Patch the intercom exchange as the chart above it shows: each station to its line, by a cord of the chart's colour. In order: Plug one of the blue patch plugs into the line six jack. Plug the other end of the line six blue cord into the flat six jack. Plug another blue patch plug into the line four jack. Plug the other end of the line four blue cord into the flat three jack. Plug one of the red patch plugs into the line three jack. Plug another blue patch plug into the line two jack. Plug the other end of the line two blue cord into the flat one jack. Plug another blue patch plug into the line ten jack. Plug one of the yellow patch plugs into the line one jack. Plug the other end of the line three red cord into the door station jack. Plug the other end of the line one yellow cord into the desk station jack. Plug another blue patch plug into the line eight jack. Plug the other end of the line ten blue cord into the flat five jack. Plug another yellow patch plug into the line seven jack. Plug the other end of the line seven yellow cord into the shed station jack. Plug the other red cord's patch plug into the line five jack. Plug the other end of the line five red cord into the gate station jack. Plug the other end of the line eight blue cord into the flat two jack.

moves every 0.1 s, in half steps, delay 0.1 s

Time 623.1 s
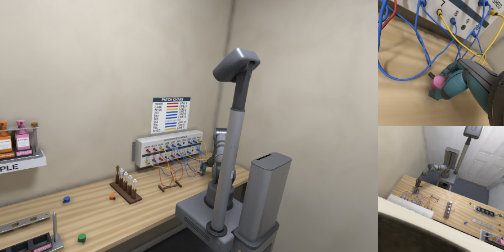C515 R545691619475597494477500597024t513513605i513562605m505537562e558590544

Rt500505500i500494500
Rt500505500i500494500
Rt500502499i500498499
Rt500506499i501494498m500500499
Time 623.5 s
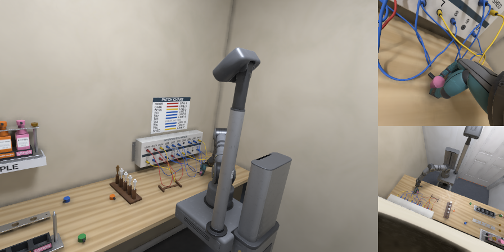C515 R545691619475597494477500597018t513517605i513557606m505537562e558590544

Rt500510498i501490497m500500497
hold
Rt500511498m500500497
Rm500500497
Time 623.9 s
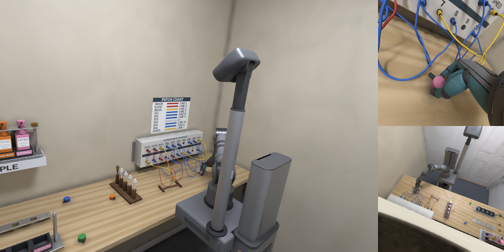C515 R545691619475597494477500597016t513517605i512555605m505537559e558590544

Rt501510498
hold
Rm500500497
hold
R500496500
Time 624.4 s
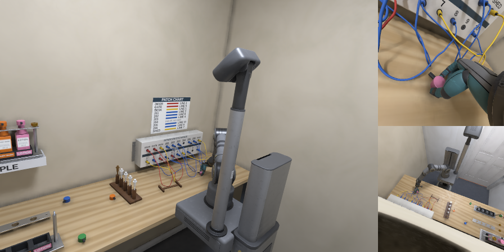C515 R545691619475597494477500597016t513518604i512556605m505537556e558590544

R500490500m500501498
R500482497
R497472492
R491470480
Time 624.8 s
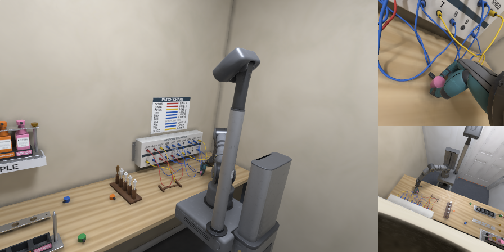C515 R545690619475597494478500597016t513518604i512556605m505538553e558589543

R485472463
R481480448
R476492438
R478504440
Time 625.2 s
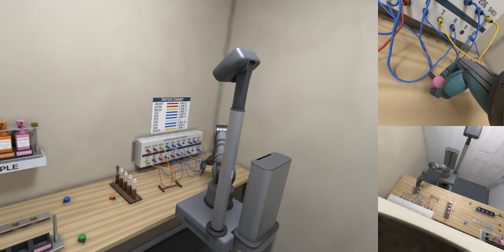C515 R543686615475597494477500597016t513518604i512556605m505538553e557584540

R481518451
R488524466
R493526482
R496522490
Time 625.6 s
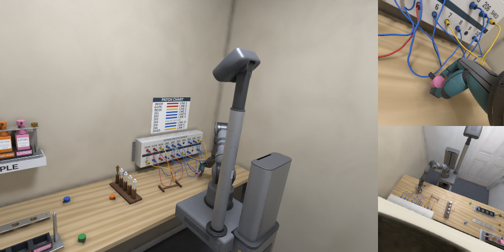C515 R541688607475597494478500597016t513518604i512556605m505538553e558580538

R497516497
R499510499
R500506500
hold
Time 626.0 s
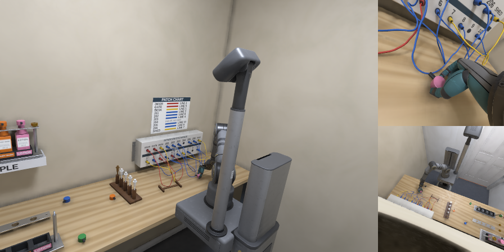C515 R540691606475597494477500597016t513518604i512556605m505538553e557582539

hold
hold
Rt500507499i501493499
Rt500502500i500497500
Rt500499500i500501500
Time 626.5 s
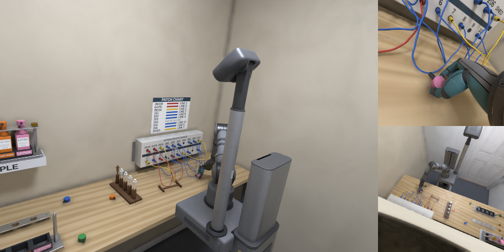C515 R540691606475597494477500597017t513518604i512556605m505538553e557582539

Rt500499500
Rt500498500i500502500
Rt500498500i500502500
Rt500495500i500507500m500500501
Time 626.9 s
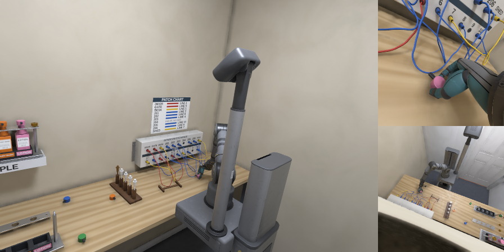C515 R540691606475597494477500597020t513516605i512558606m505538553e557582539

Rt500493500i500510500m500499505
Rt500496500m500500505
Rm500500505
Rm500500505
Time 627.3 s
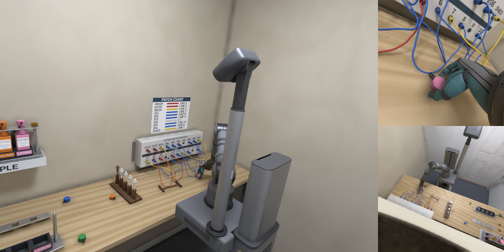C515 R540691606475597494477500597029t513510605i512567606m505537557e557582539

hold
hold
hold
R500478500m500500501
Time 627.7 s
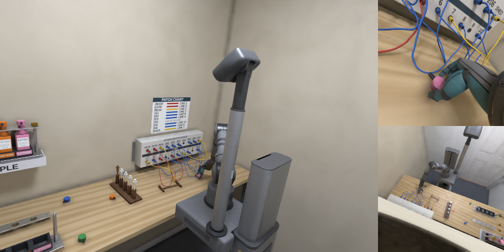C515 R540691606475597494477500597030t513510605i512568606m505537562e557582539

R501454499501500501500
R504420496502498513500
R511392491503496525500
R520366486499490538500
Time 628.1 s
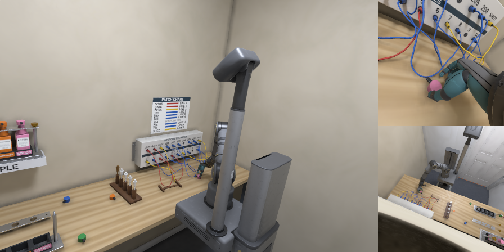C515 R540684605472596495477499597030t513510605i512568606m505537562e558579537

R528348477492484543500
R532340470485482530500
R535336464480486509500
R532344464486496486500
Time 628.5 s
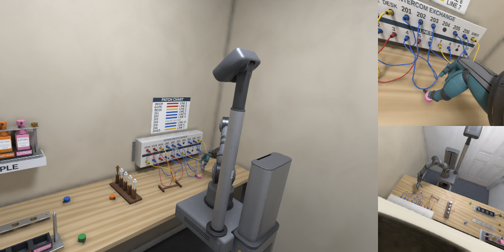C515 R544660602455589490471496596030t513510605i512568606m505537563e562570528

R529354464494506469500
R523374467502512466500
R519392474509514470500
R514418480511512477500
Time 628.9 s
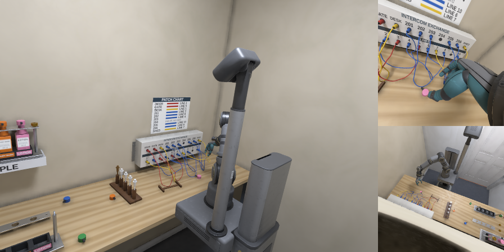C515 R548639596467593487473503596030t513510605i512568606m505537563e559560513

R510440487511508486500
R507466493508504491500
R503482497504502496500
hold
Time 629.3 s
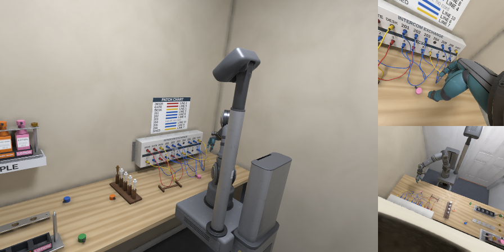C515 R550630594474596494477500597030t513510605i512568606m505537563e558556502

hold
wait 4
R499502501
hold
hold
